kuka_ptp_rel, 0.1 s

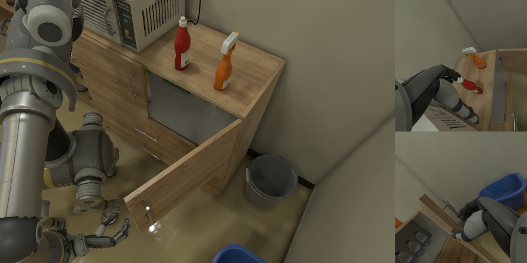R joints 51 88 -118 99 -102 -91 -106, 344 -429 751, 64 76 -11, 76 -65 0, 28, tips 13 19 105, 18 59 105, 4 59 105, -10 60 102, -23 62 91. L joints 159 46 -73 129 101 -103 85, 494 108 1180, 0 0 -100, -100 0 0, 81, tips 13 10 103, 18 -89 104, 3 -90 105, -11 -90 102, -24 -88 86. Torso joints 132. Camera 489 -702 1581, 16 56 -81, 98 -20 6

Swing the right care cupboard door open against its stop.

R: PTP_REL {A1 -1.16, A2 -0.88, A3 -0.10, A4 5.11, A5 2.71, A6 -1.15, A7 -5.56}
R: GRIP(27.6)
